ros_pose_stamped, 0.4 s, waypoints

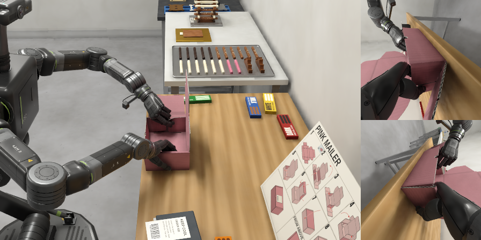R 595 -118 20, 57 0 -82, 4 100 3, 5, tips 15 38 123, 21 57 125, 4 59 124, -13 60 121, -28 60 109. L 605 117 48, 77 0 -63, -2 100 -2, 0, tips 14 -38 124, 24 -49 125, 7 -50 124, -10 -43 56, -22 -42 51. Base. Camera 609 -1194 896, 2 84 -54, 100 -3 0
right_pose: {position: {x: 0.5949, y: -0.1183, z: 0.0196}, orientation: {x: 0.021, y: 0.954, z: 0.007, w: 0.299}}
right_gripper: {position: 0.0053}
right_thumb: {thumb_x: 0.0146, thumb_y: 0.0379, thumb_z: 0.1228}
right_index: {index_x: 0.0206, index_y: 0.0569, index_z: 0.1248}
right_middle: {middle_x: 0.0044, middle_y: 0.0594, middle_z: 0.1237}
right_ring: {ring_x: -0.0127, ring_y: 0.0602, ring_z: 0.1210}
right_little: {little_x: -0.0275, little_y: 0.0598, little_z: 0.1094}
left_pose: {position: {x: 0.6048, y: 0.1170, z: 0.0478}, orientation: {x: -0.012, y: 0.904, z: -0.008, w: 0.428}}
left_gripper: {position: 0.0000}
left_thumb: {thumb_x: 0.0141, thumb_y: -0.0384, thumb_z: 0.1240}
left_index: {index_x: 0.0236, index_y: -0.0494, index_z: 0.1254}
left_middle: {middle_x: 0.0071, middle_y: -0.0505, middle_z: 0.1235}
left_ring: {ring_x: -0.0100, ring_y: -0.0429, ring_z: 0.0557}
left_little: {little_x: -0.0220, little_y: -0.0424, little_z: 0.0508}
base: {forward: 0.0000, left: 0.0000, turn_left: 0.000}

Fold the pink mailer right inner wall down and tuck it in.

right_pose: {position: {x: 0.5951, y: -0.1216, z: 0.0044}, orientation: {x: 0.018, y: 0.950, z: 0.003, w: 0.312}}
right_gripper: {position: 0.0000}
right_thumb: {thumb_x: 0.0166, thumb_y: 0.0478, thumb_z: 0.1199}
right_index: {index_x: 0.0200, index_y: 0.0510, index_z: 0.1227}
right_middle: {middle_x: 0.0044, middle_y: 0.0584, middle_z: 0.1241}
right_ring: {ring_x: -0.0127, ring_y: 0.0595, ring_z: 0.1208}
right_little: {little_x: -0.0273, little_y: 0.0586, little_z: 0.1090}
left_pose: {position: {x: 0.6054, y: 0.1176, z: 0.0445}, orientation: {x: -0.012, y: 0.906, z: -0.005, w: 0.423}}
left_thumb: {thumb_x: 0.0197, thumb_y: -0.0744, thumb_z: 0.1050}
left_index: {index_x: 0.0177, index_y: -0.0302, index_z: 0.1164}
left_middle: {middle_x: 0.0046, middle_y: -0.0373, middle_z: 0.1163}
left_ring: {ring_x: -0.0101, ring_y: -0.0432, ring_z: 0.0557}
left_little: {little_x: -0.0215, little_y: -0.0420, little_z: 0.0511}
